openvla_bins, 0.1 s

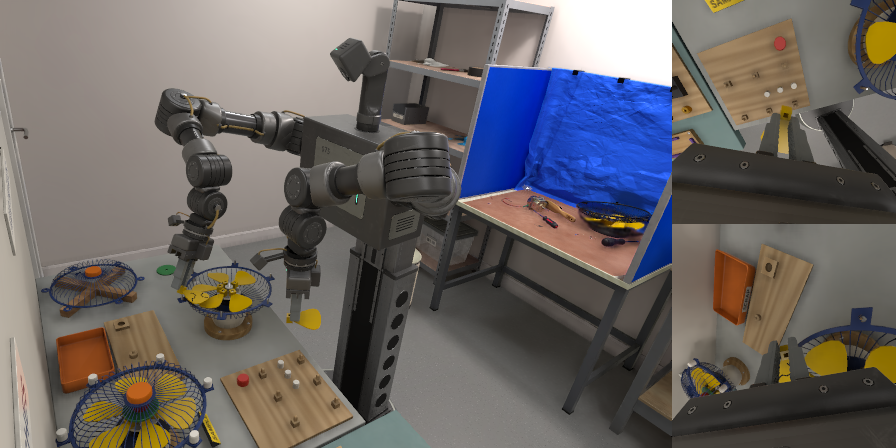R -379 143 1081, -34 94 7, 26 2 96, 13. L -88 190 963, -11 90 42, -8 -43 90, 13. Base. Camera 768, 11 -90 -42

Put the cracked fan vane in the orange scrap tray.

127 122 124 136 115 122 0 128 128 128 128 128 128 0 128 128 128
